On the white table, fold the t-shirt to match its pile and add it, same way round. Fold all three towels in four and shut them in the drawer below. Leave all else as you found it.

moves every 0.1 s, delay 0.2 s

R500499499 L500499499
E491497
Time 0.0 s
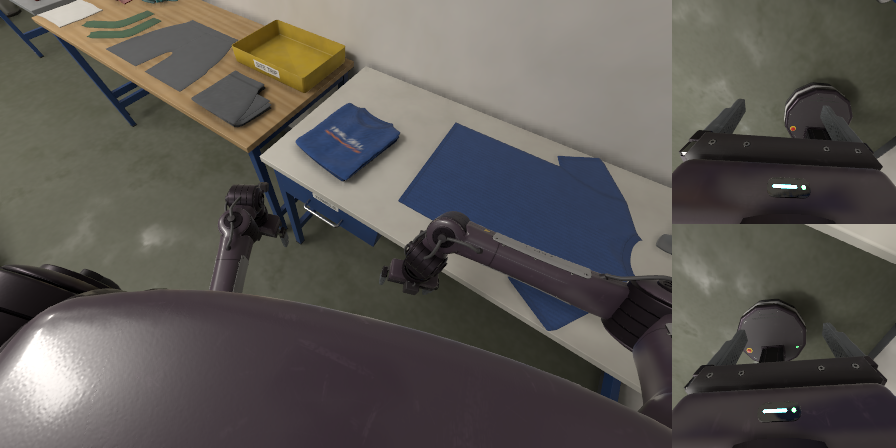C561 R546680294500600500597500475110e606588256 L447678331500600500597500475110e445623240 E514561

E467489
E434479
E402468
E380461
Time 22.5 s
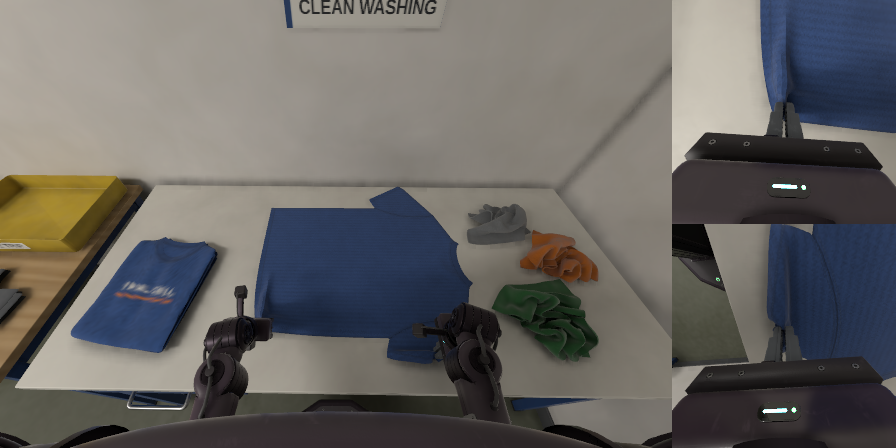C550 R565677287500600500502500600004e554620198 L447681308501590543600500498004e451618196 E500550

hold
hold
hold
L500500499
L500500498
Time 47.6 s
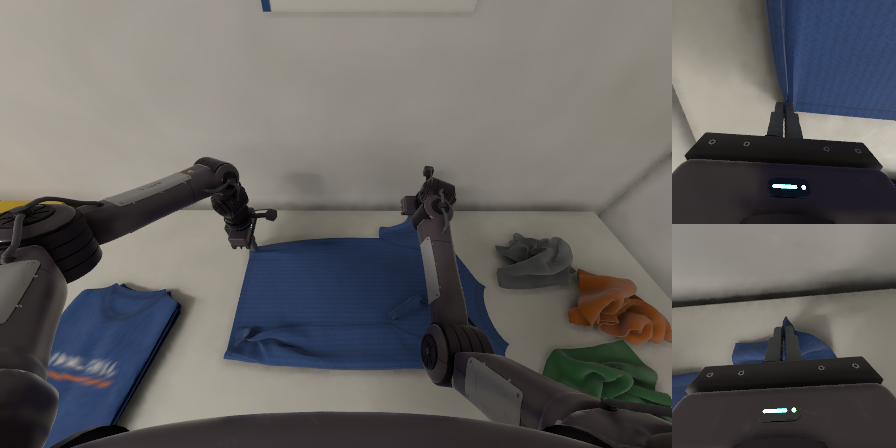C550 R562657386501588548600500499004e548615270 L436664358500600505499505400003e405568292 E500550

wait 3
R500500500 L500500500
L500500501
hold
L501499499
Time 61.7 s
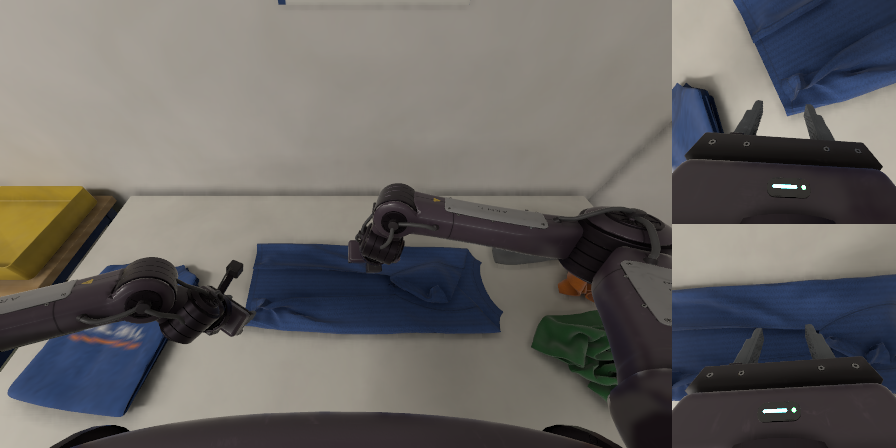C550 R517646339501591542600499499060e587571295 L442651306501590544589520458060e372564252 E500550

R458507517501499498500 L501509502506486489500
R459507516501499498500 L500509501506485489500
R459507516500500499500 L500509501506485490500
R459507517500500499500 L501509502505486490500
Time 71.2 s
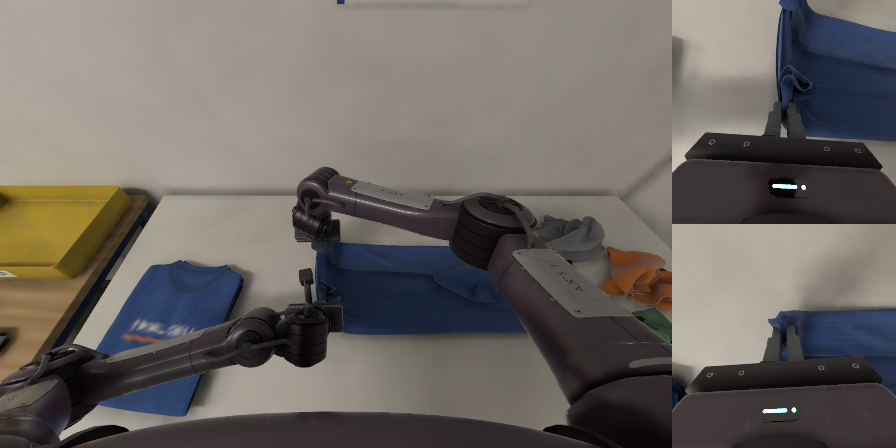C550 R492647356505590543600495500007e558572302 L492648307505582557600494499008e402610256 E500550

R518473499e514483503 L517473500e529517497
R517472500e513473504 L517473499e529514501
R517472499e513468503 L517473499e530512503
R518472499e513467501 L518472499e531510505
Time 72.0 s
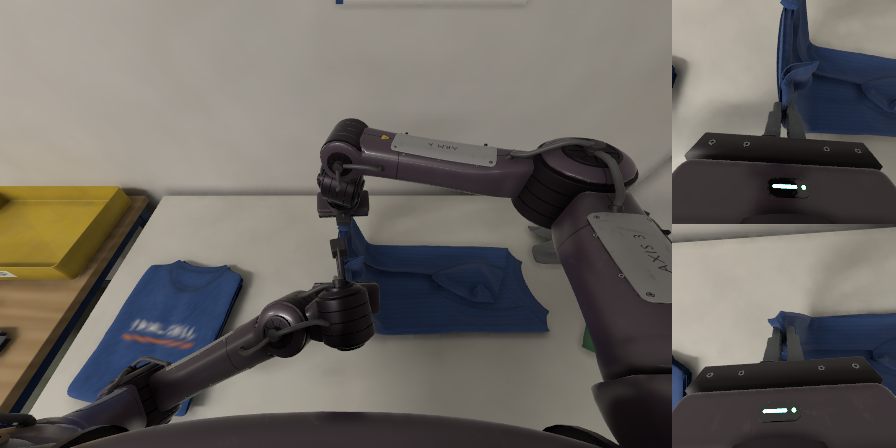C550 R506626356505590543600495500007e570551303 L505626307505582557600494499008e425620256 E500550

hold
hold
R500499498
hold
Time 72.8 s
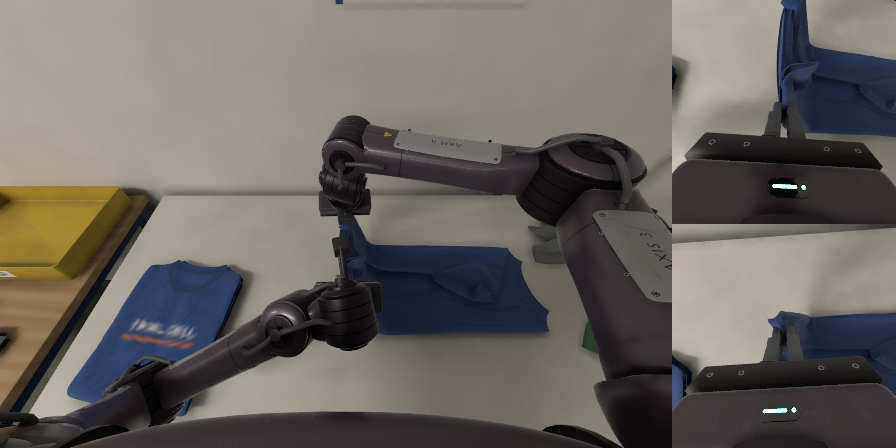C550 R506625356505590543600495500007e570551303 L506626307505582557600495500008e425620256 E500550

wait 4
B500498500
B500492500
B500483500
B500474500
B500466500
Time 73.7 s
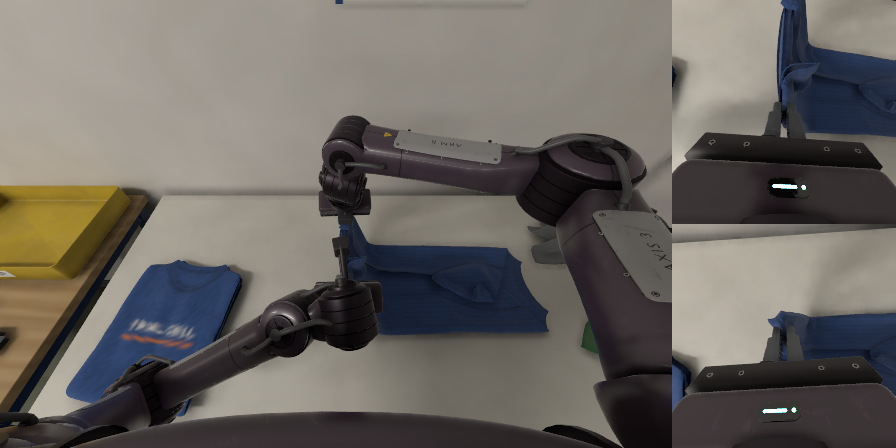C550 R506625356505590543600495500007e573551303 L506626307505582557600494500008e428620256 E500550

B500459501
B500452501
B500446501
B500442500
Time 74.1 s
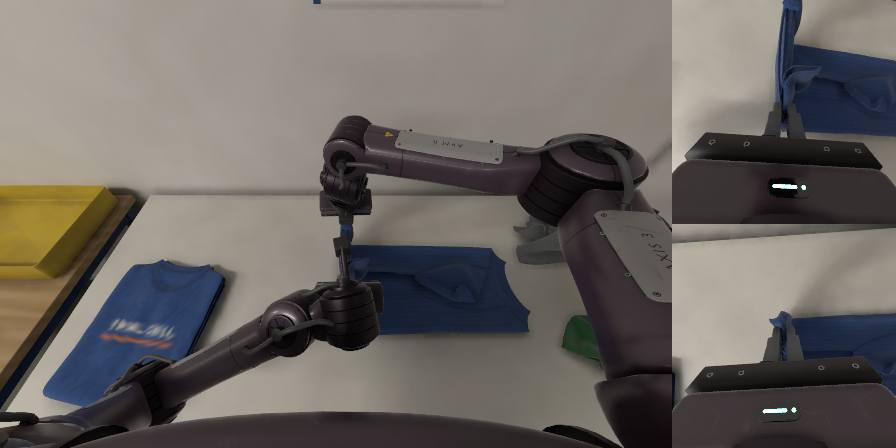C550 R506625356505590543600495500007e574551303 L506626307505582557600494499008e429620257 E500550

B500439500
B501437501
B501436501
B500437501
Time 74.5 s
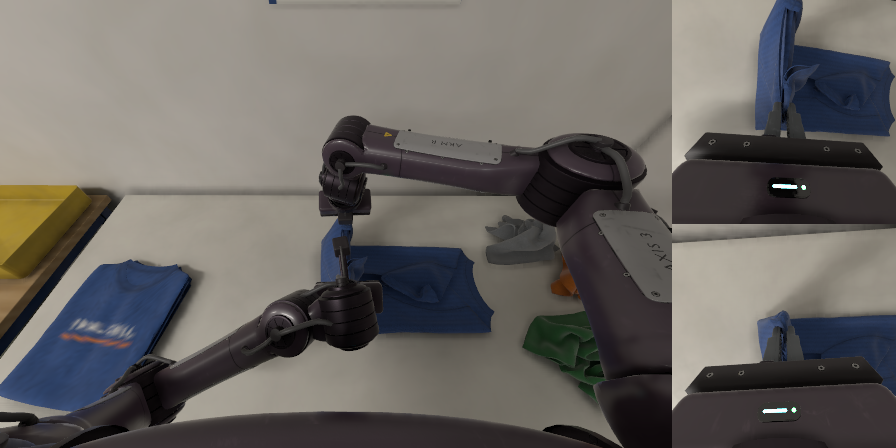C550 R506625356505590543600495500007e571551303 L506626307505582557600494500008e425620257 E500550

B500439501
B500441500
B500445500
B500451500
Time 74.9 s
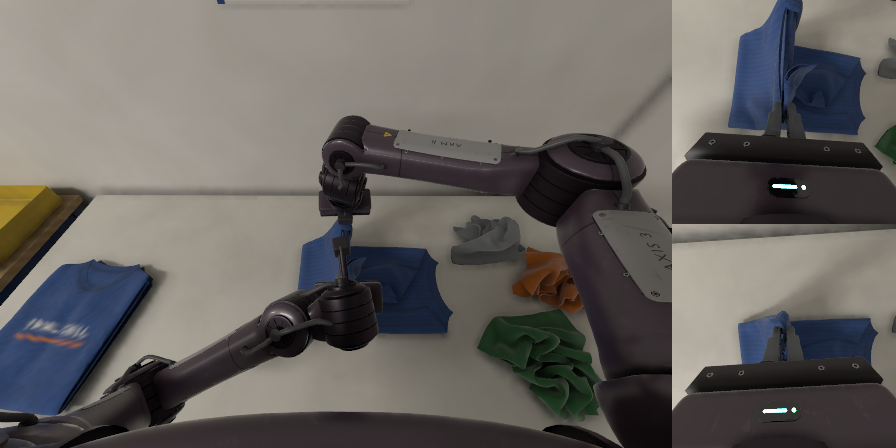C550 R506625356504590543600495500007e573551303 L505626306505582557600495500008e428620256 E500550

B500457501
B500465501
B500473500
B500481500
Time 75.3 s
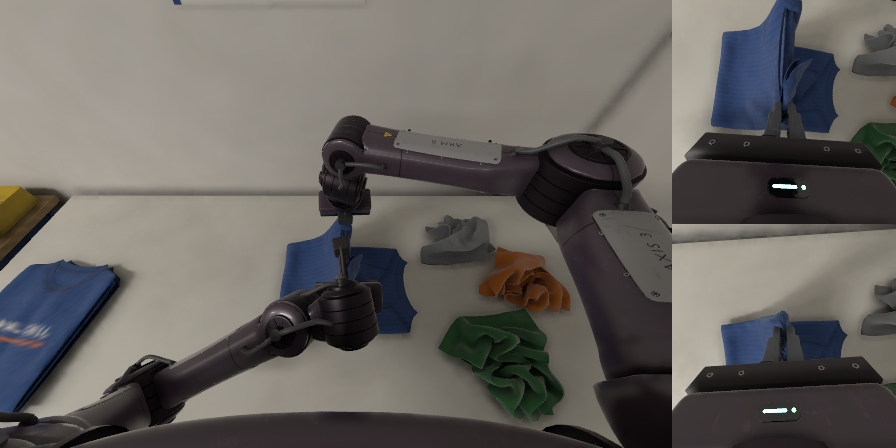C550 R505625356504590543600495500007e569551303 L505626307504582557600495500008e424620256 E500550

B500489500
hold
hold
hold
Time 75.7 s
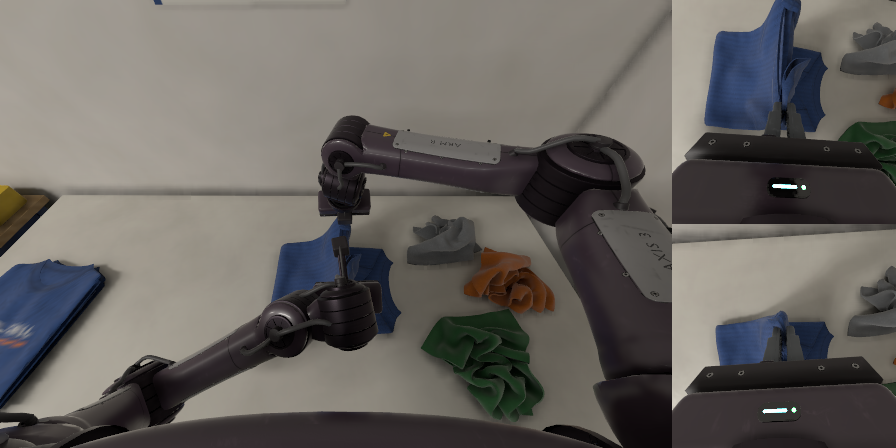C550 R505625356504590543600495500007e569551303 L505626307505582557600495500008e424620256 E500550

hold
hold
hold
hold
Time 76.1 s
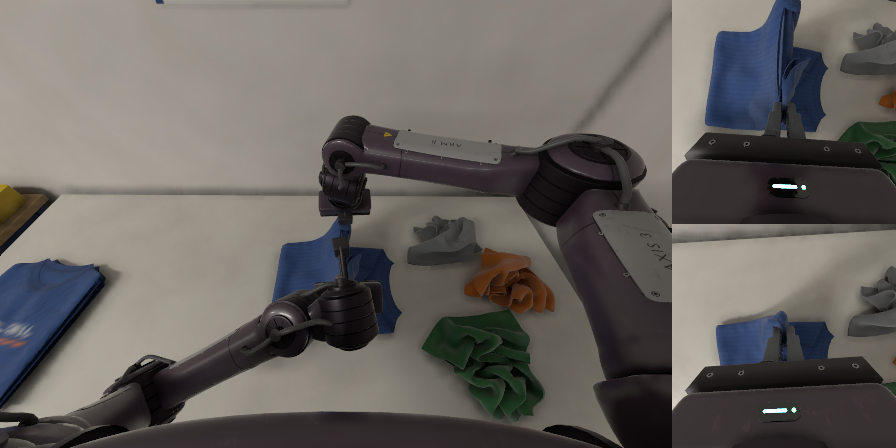C550 R506625356505590543600495500007e571551303 L506626307505582557600494500008e425620256 E500550

hold
hold
R508514498500500504500 L508514498500500503500
R517528498500500508500 L516529498500500507500
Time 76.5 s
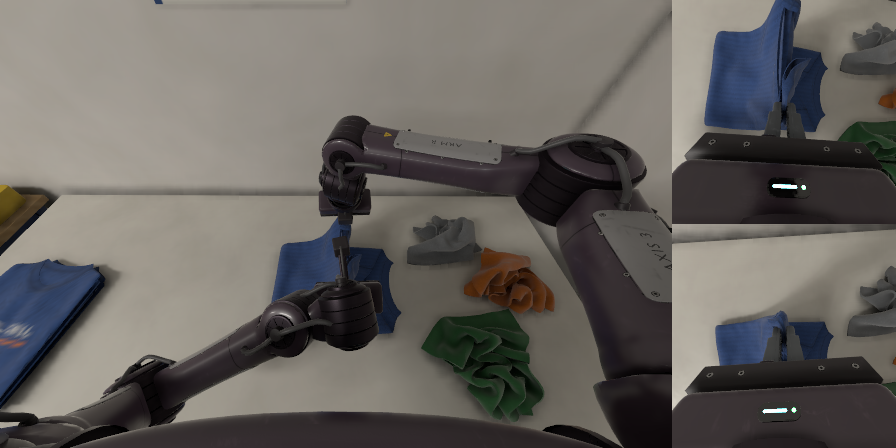C550 R506625356505590543600495500007e571551303 L506626307505582557600495500008e425620256 E500550

R522535498500501510500 L520534499500500509500
R522534498500501510500 L521533498500501508500
R520533497500500510500 L519533497500501508500
R517531497500500510500e529516483 L516532497500500508500
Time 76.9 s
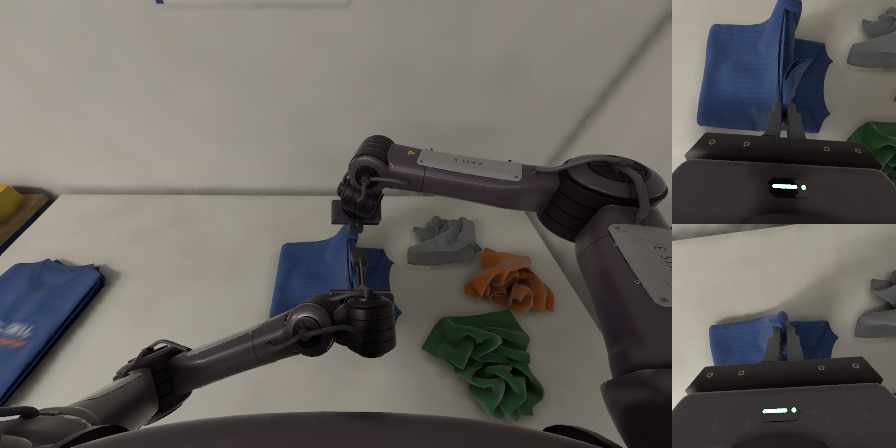C550 R512638356495590542600507499007e585560298 L512638306496582557600505500008e430618265 E500550

R514529497500500509500e522513485 L513529497500500506500
R510526498501500508500 L510525498500501505500
R508524498501500508500 L508523499500501505500
R508525498500500508500 L507524499500500505500
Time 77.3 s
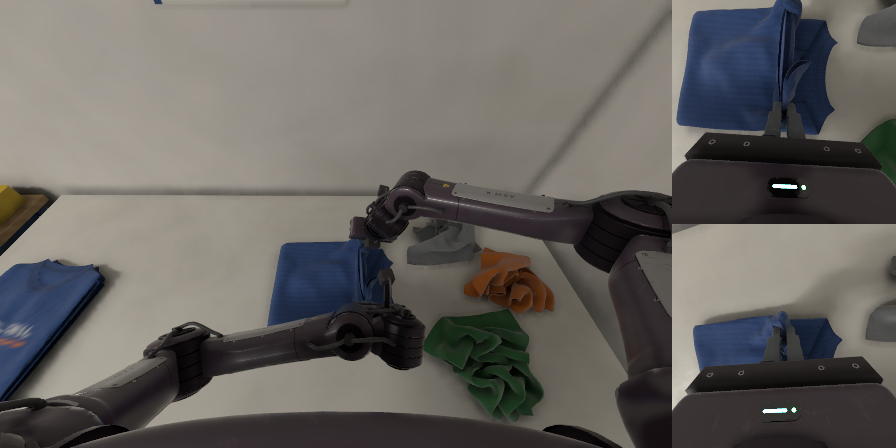C550 R520651355482589543598520498007e595567291 L519651306488581558599516499007e437616270 E500550

R508524498500500508500 L507524499500500505500
R507522498500500507500 L507522498500500505500
R504513499 L504513498500500503500
hold
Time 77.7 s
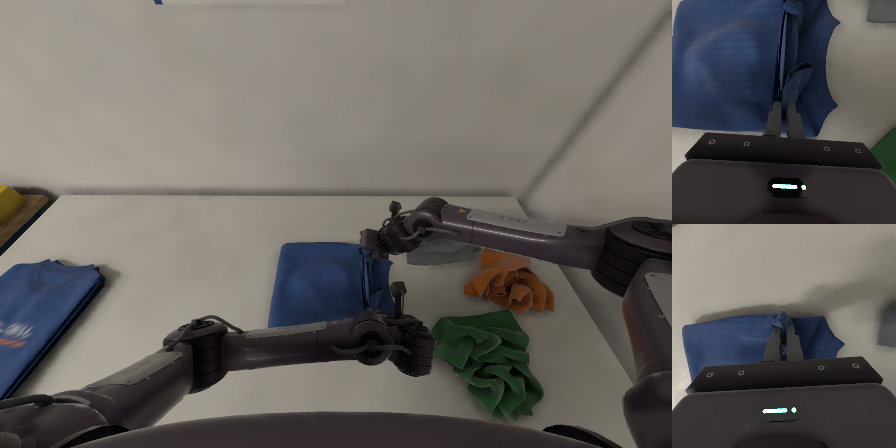C550 R523663355472586543595532498007e600573285 L522662306481579558597524499007e444615271 E500550

R498499499501500501500
hold
R499500499500500500500
hold
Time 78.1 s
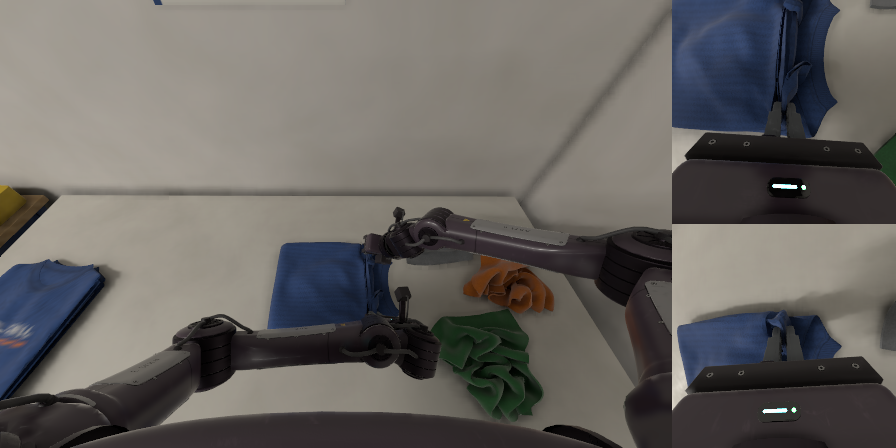C550 R524665355470585543594534499007e601573284 L523664305480579558597526499007e445615271 E500550

hold
hold
R497499499 L499500500
hold
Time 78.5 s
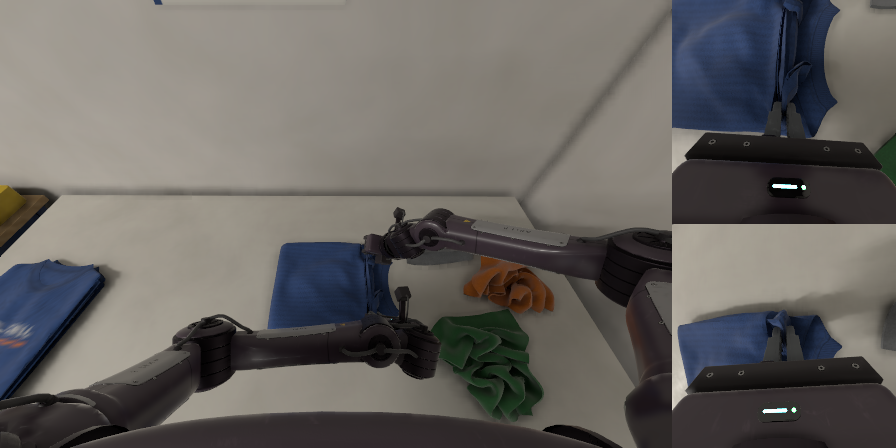C550 R524665355470585543594534499007e601573285 L523664305480579558597526499007e445615271 E500550

hold
hold
R501500500500500498523 L501500499500500499523
R503500500500500497500e496496505 L502500499500500498500
R504499499500500496500 L503499499500500498500
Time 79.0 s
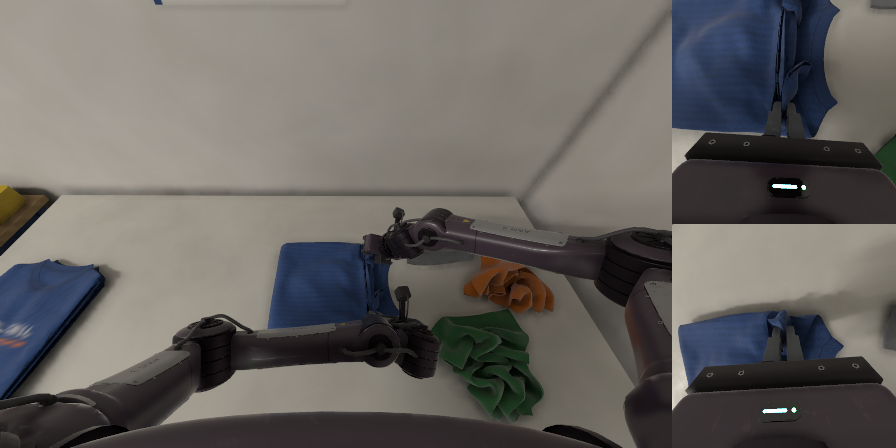C550 R524665355470585543594534499007e600573285 L523665306480579558597526499007e445615272 E500550

R504499499500500496500 L503499499500500498500
R504499499500500496500 L504500499500500497500
R504500499500500496500 L504500499500500497500
R506499499500500495500 L507499499500500497500
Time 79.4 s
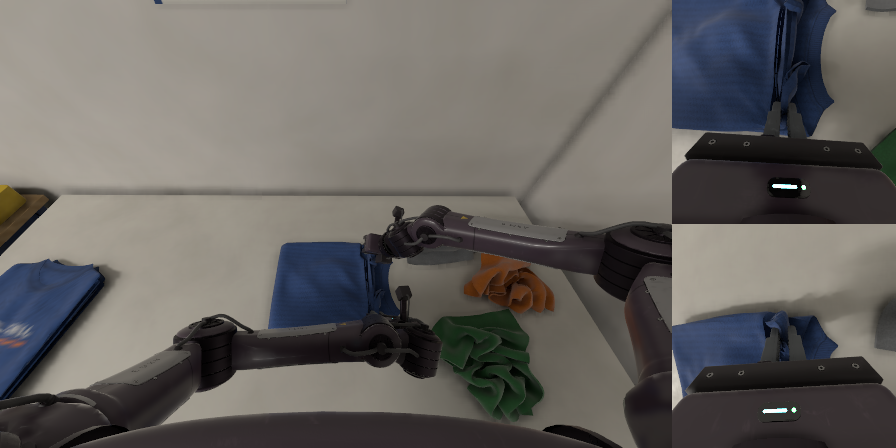C550 R526665355475587543596529499025e600571286 L525664305482580558597523499024e445615272 E500550

R510499499500500495500 L510499499500500496500
R512499499500500495500 L512500500500500496500
R513500499500500494500 L512500500500500496500
R512500499500500494500 L512499499500500496500
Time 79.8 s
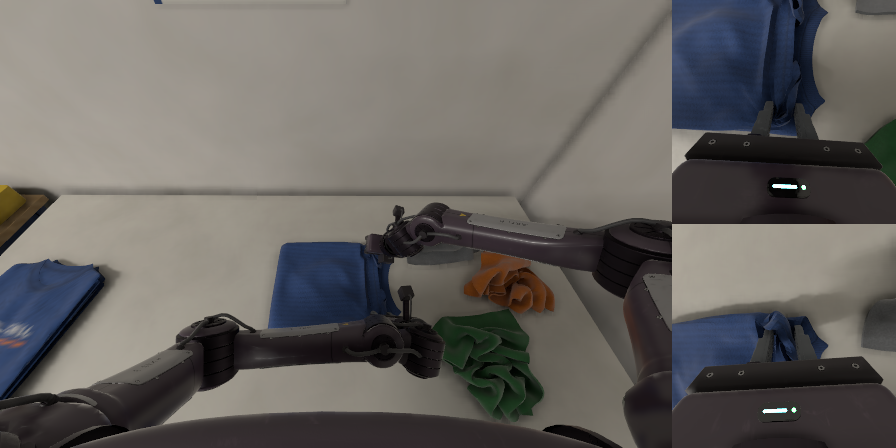C550 R530665355481588543598522499030e600570286 L529665305486581557598518499030e447614272 E500550

R512500499500500494500 L511499499500500495500
R512499499500500494500 L511500499500500495500
R512499499500500494500 L512500499500501496500
R512500499500500495500 L512500499501500496500
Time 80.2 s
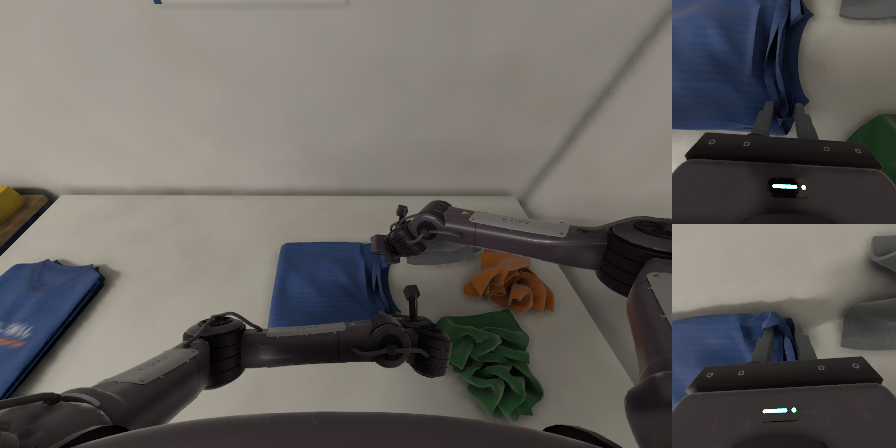C550 R536665354490590543599512499030e600569287 L535665306492582557599510499030e450614272 E500550

R510498499500500495500 L511498498500500496500
R504490499e497492504 L504490499
R496481499 L496482499500500499500
R493477499 L493479499
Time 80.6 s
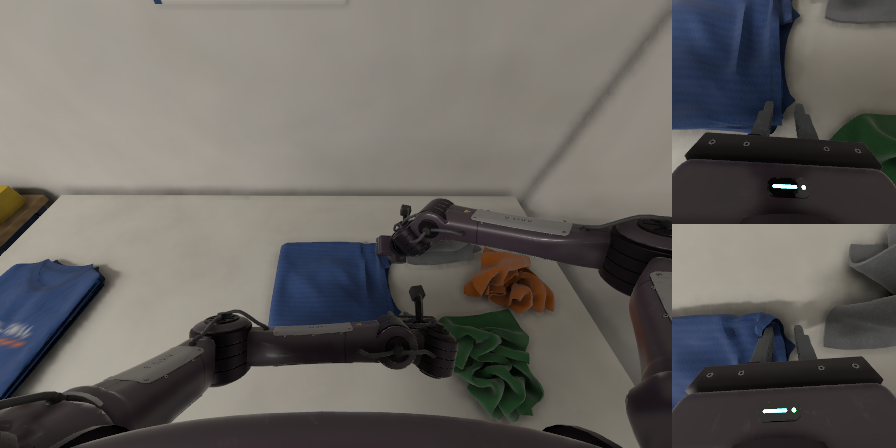C550 R540664354495590542600506499030e600567287 L539664305496582557600506499030e451613273 E500550

R494479499 L493480499
R496487499 L496487499
hold
R499499499
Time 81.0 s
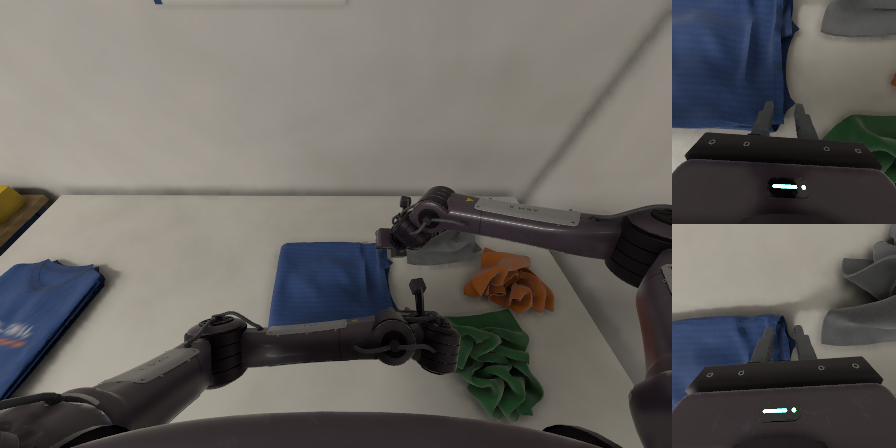C550 R538656354495590543600506499030e601564288 L537656305496582557600505499030e450614272 E500550

hold
hold
hold
hold
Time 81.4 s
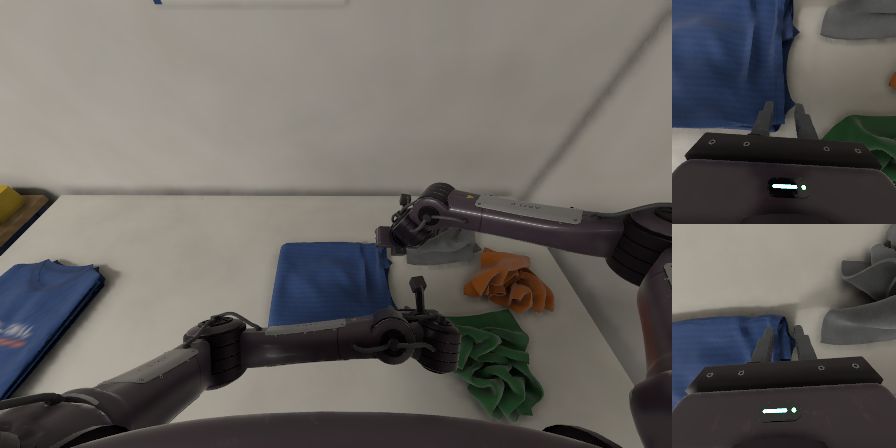C550 R538656354495590542600506499030e600564288 L537656305496582557600505499030e450614272 E500550

R499498499 L498499499
hold
R499499499 L499499499
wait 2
R498498498499484494540 L498499499500500500540
R496497498498467489540 L497499499500500500540
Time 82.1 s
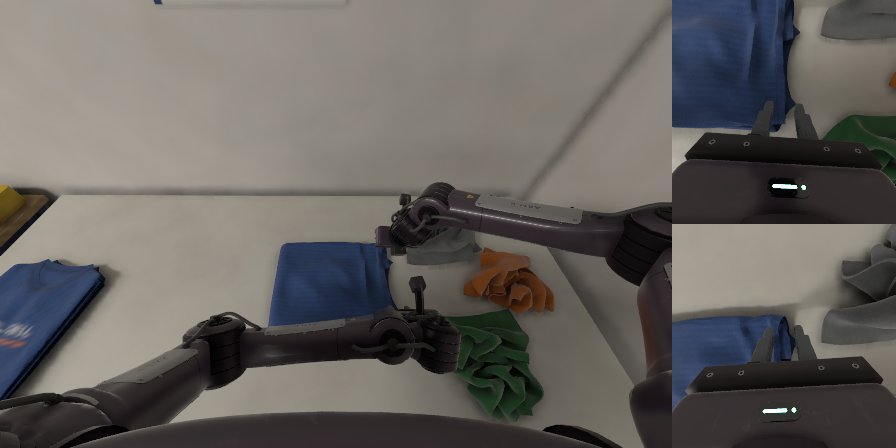C550 R538655354495590542600506499030e600564288 L537655305496582557600505499030e449614272 E500550

R496497498498461488540e496487505 L497499500500500500540
R497497498498461488540e495485506 L497500500500500500540
R497496498498461488540 L497500500499500501540
R496496498498461488533 L497499499499500501540
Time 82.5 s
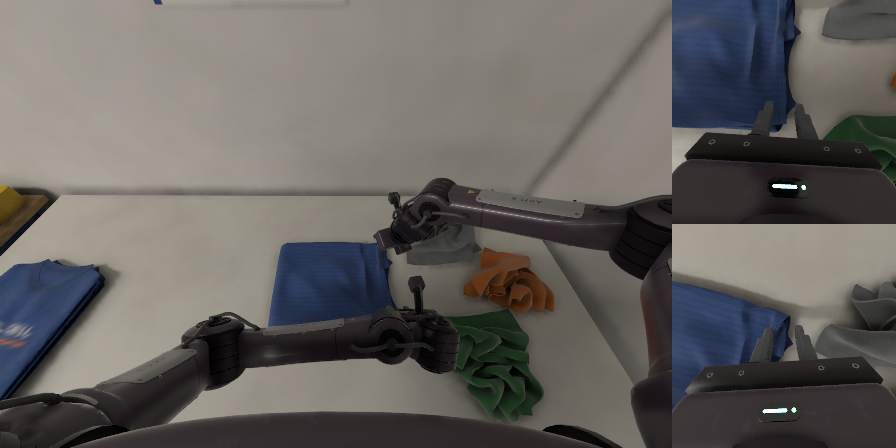C550 R537655354490593537589492545045e599559289 L537655306496582557600506499032e449614272 E500550

R497497498499461487500e486486510 L497499499500500500532
R498497497499461487500 L496499500500500500500
R498496498498461488500 L496499500
R498497498498461488500 L497500499
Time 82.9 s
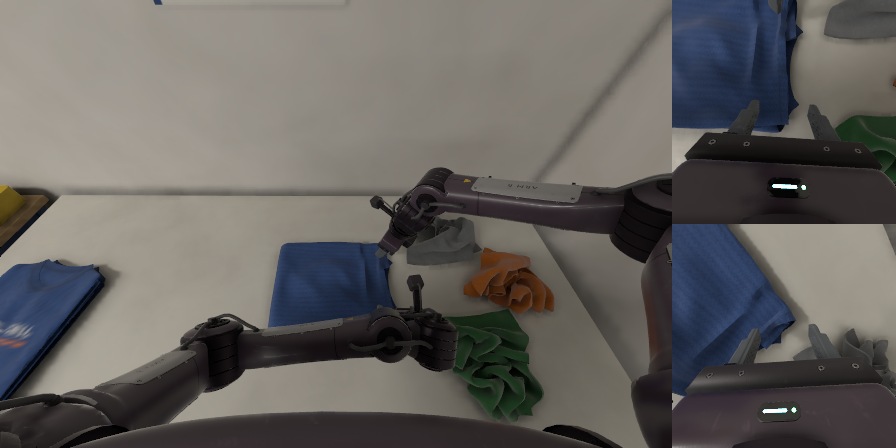C550 R536654353489596527538479590085e595553293 L535656306495582556600507499075e448615271 E500550

R497501498499461491500e485488508 L498501499500500501500
R497504498499460494500 L498502500
R498505498500459495500 L498502500499500500500
R497506498500459496500 L497503500499500501500
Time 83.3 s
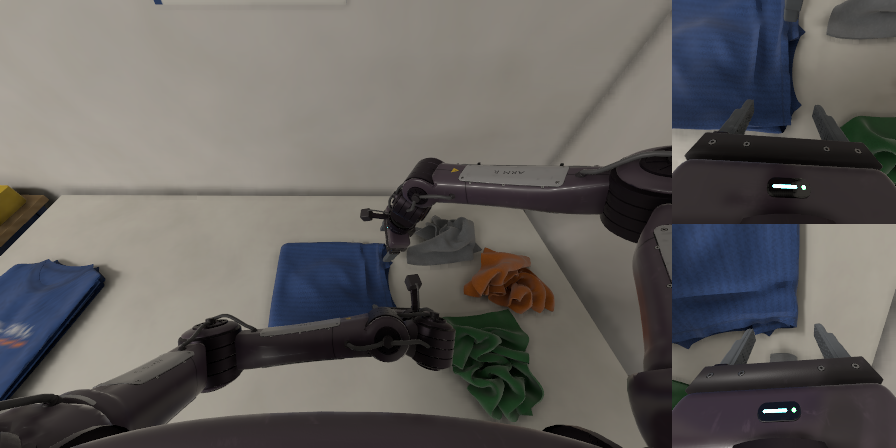C550 R535654353490598519485480597085e589548296 L535656306495583556600507499085e448615271 E500550

R497506498499460496500 L497503500
R497505498500459496500e486503506 L498502500
R498505497500459496500e488507505 L497503500
R498506497499459496500e488510506 L497503499500500501500
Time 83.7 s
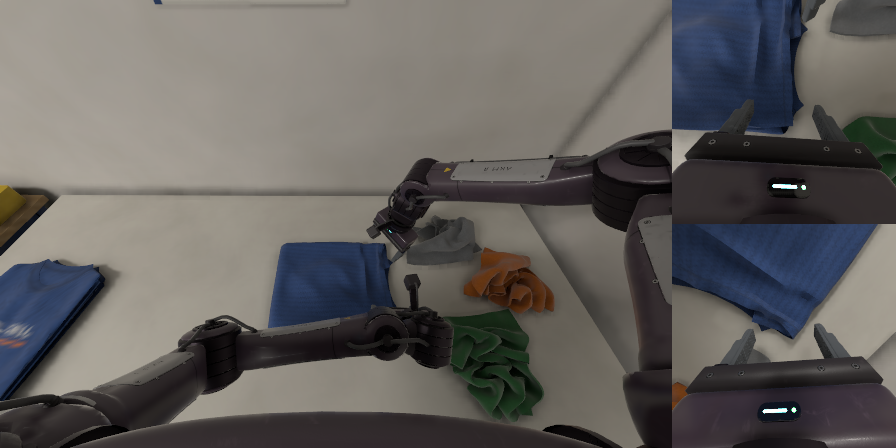C550 R534657353487599509424484563085e584547298 L534657306494583555600508499085e448615271 E500550

R498506498500459496500e484508506 L498502499499500501500
R499506498500462496500e484507506 L498502500
R499503498500477497500e489506504
R499500498500492499500
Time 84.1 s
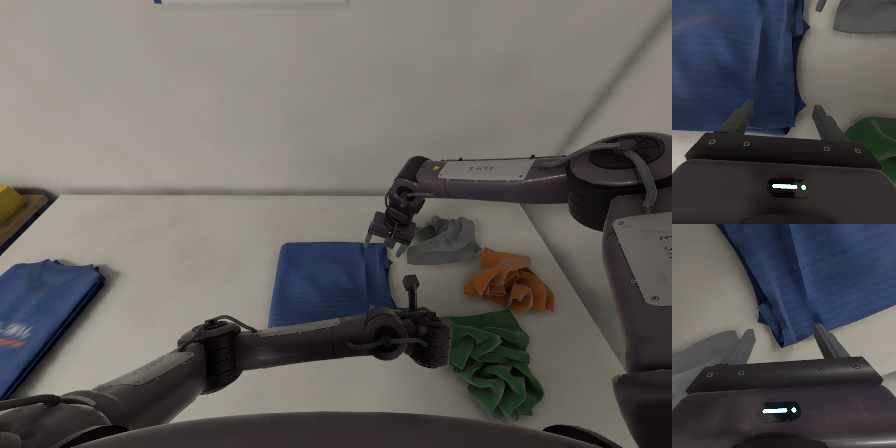C550 R534660352490599501401489508085e579550300 L533659307493584555600509499085e447615270 E500550

L500499499
hold
hold
hold
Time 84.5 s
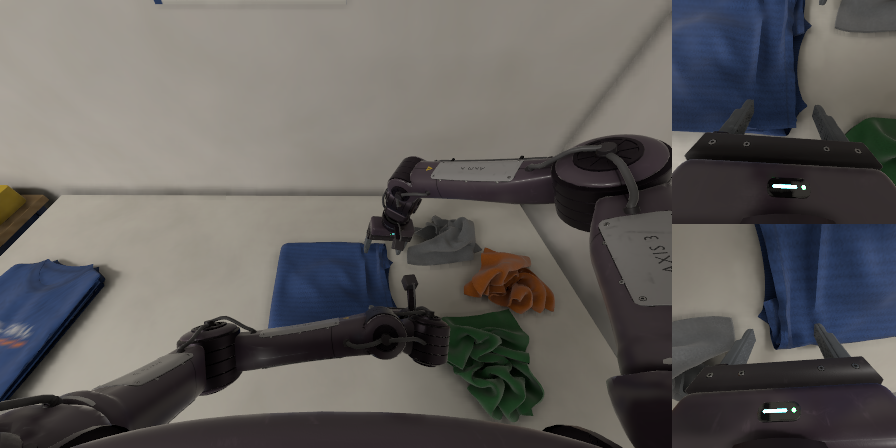C550 R534660352490600500400490501085e578550300 L533659307493583555600510499085e448615270 E500550

R499504499 L499504499
R499509499 L498508500
R499510499 L498510500
R499509499 L499510500
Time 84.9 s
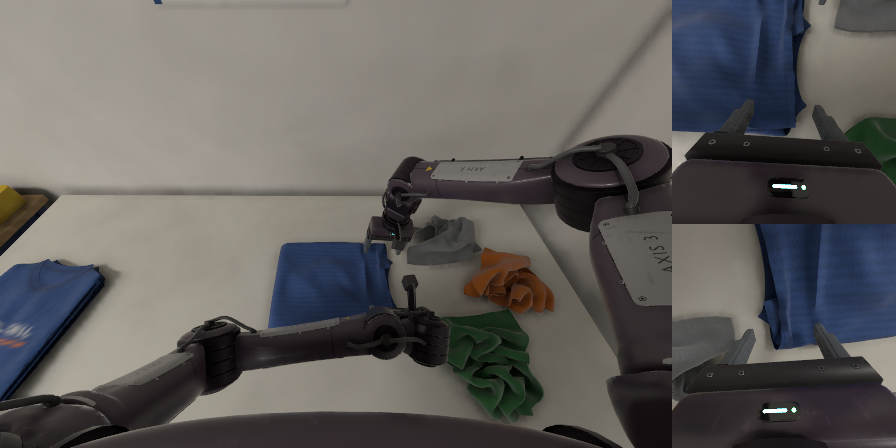C550 R534662352490600500400490501085e578552301 L533661307493583555600509499085e447615271 E500550

R499510498 L499510500
R499510499 L499509500
R499509499 L499510500
R499509499 L499509500
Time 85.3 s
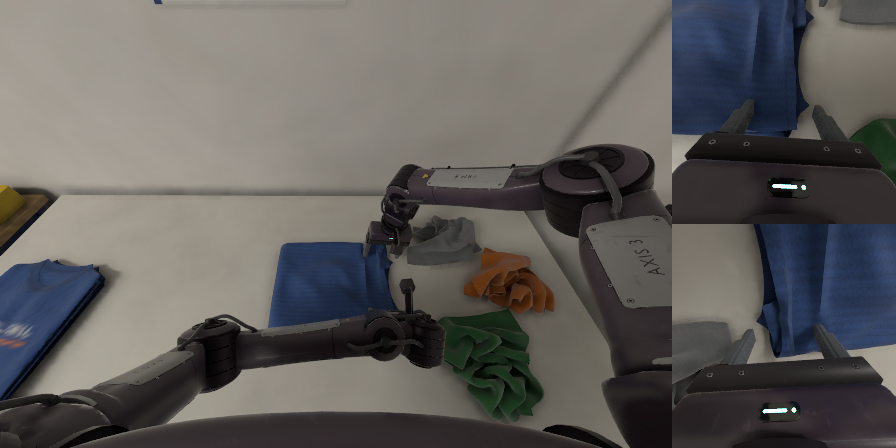C550 R533667352490600500400490501085e576555301 L533666307493583555600510499085e447615271 E500550

R499505499 L499505499
hold
hold
R497502499500500500492 L497501500500500500492
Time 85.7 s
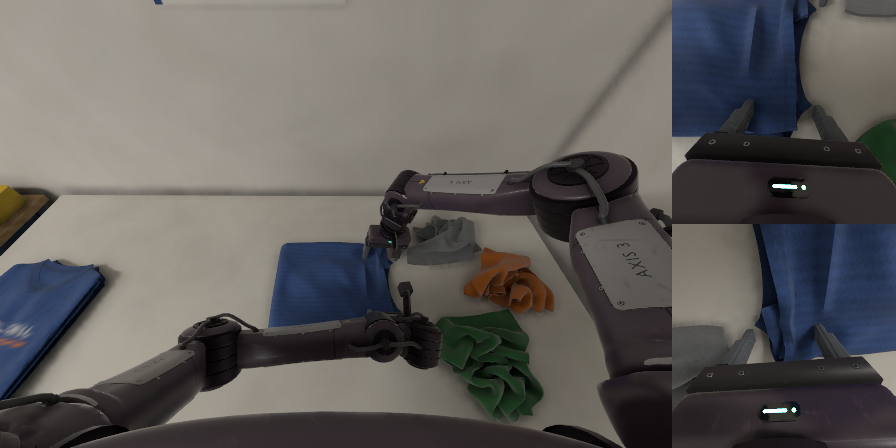C550 R533669352490600500400490501085e576556301 L533668308493583555600510499085e448615272 E500550

R496502499500500501485 L496501500500500501485
R494501498 L494501499
R492502498500500502477 L494501499500500501481
R491502498 L494501499500500501500
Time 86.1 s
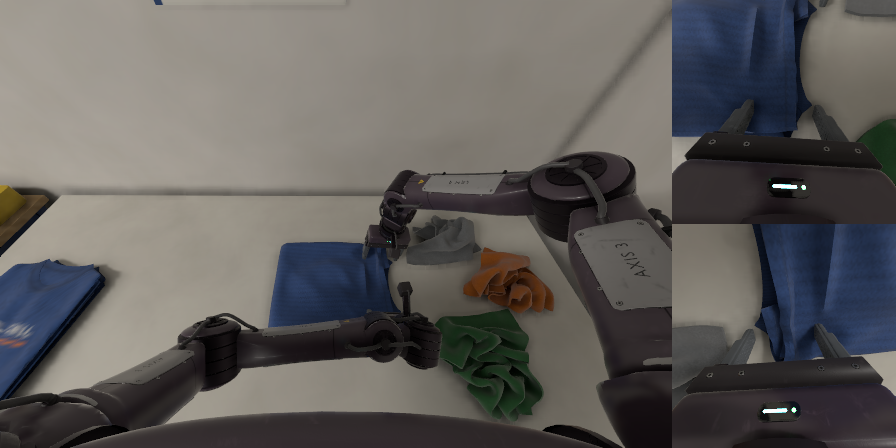C550 R533669352490600500401490501086e575557302 L532668308492583555599511499074e447615272 E500550

R492502498500500502490 L494501499500500501490
R495502498500500501490 L494501500499500501490
R494502498500500502490 L495502500499500501494
R494502498500500502490 L494502499500500502500
